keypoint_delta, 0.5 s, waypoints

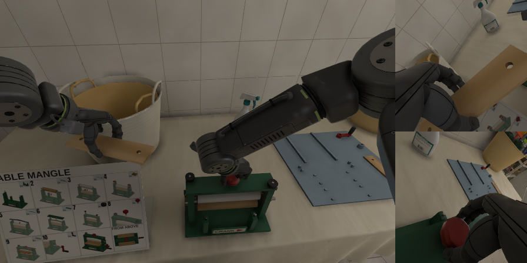R 104 445 323, -1 100 -1, 80 1 59, 44, tips 13 11 105, 21 67 105, 5 67 105, -9 35 47, -18 35 43. L -209 281 296, 1 100 -1, -29 0 -96, 47, tips 13 -10 104, 20 -70 105, 5 -70 105, -8 -36 47, -18 -35 43. Base. Camera 664, 0 63 77, 100 0 0

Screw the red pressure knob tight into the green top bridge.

R497499500505500536500499464t503512499i499492499m500492498r500500500l500500500 L500500501504500514496500485t501481497i499509499m500509498r500501500l500500500 B500500500
